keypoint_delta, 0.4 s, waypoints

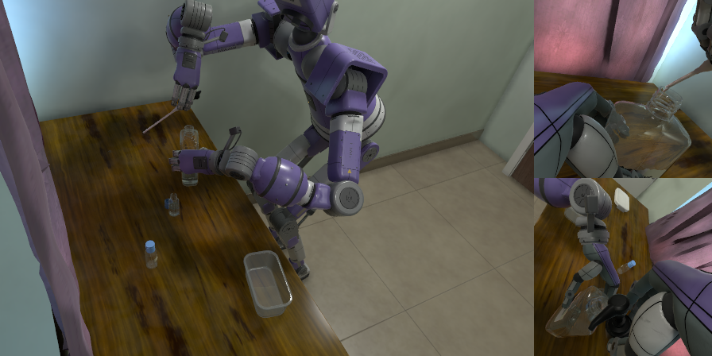R -139 684 1023, -21 97 9, 8 11 -99, 24, tips 15 28 124, 21 68 125, 4 67 125, -12 63 122. L -121 826 970, -23 57 79, 96 0 28, 45, tips 16 -14 124, 21 -74 125, 4 -75 125, -13 -75 121. Camera 958, 8 67 73, 99 -12 0

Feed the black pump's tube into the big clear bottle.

R465423476587503494593498525t502518495i500485496m501495499 L504527503495499496523499509t501473494i500515496m501509497r500503500
